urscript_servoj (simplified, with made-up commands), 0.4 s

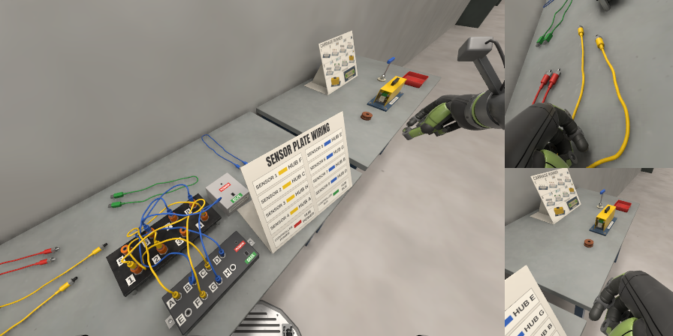R joints 39 60 -2 122 55 -101 75, 466 -355 343, 30 36 -88, 77 -64 0, 11, tips 18 29 107, 17 66 108, 7 44 74, -10 40 66, -21 39 59. L joints -43 53 57 47 102 -85 -104, 92 693 5, -1 0 -100, -88 48 0, 13, tips 18 -27 106, 17 -67 108, 6 -44 74, -10 -41 65, -22 -39 59. Torso joints 452. Base. Head 0 48. Camera 99 1 619, 67 0 -74, 0 -100 0
right: servoj([0.6748, 1.0551, -0.0376, 2.1264, 0.9686, -1.7552, 1.3063])
right: rq_move(226)
right: set_thumb([0.018, 0.029, 0.107])
right: set_index([0.017, 0.066, 0.108])
right: set_middle([0.007, 0.044, 0.074])
right: set_ring([-0.010, 0.040, 0.066])
right: set_little([-0.021, 0.039, 0.059])
left: servoj([-0.7541, 0.9257, 0.9931, 0.8156, 1.7868, -1.4823, -1.8175])
left: rq_move(220)
left: set_thumb([0.018, -0.027, 0.106])
left: set_index([0.017, -0.067, 0.108])
left: set_middle([0.006, -0.044, 0.074])
left: set_ring([-0.010, -0.041, 0.065])
left: set_little([-0.022, -0.039, 0.059])
set_torso([0.452])
set_base([0.000, 0.000, 0.0000])
set_head([0.0005, 0.8387])

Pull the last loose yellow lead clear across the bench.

right: rq_move(225)
right: set_index([0.018, 0.066, 0.107])
right: set_ring([-0.010, 0.040, 0.065])
left: servoj([-0.7423, 0.9249, 0.9826, 0.8045, 1.7838, -1.4789, -1.8264])
left: rq_move(232)
left: set_thumb([0.017, -0.030, 0.106])
left: set_index([0.018, -0.064, 0.107])
left: set_little([-0.021, -0.039, 0.059])
set_base([0.000, 0.000, 0.0001])
set_head([-0.0010, 0.8372])
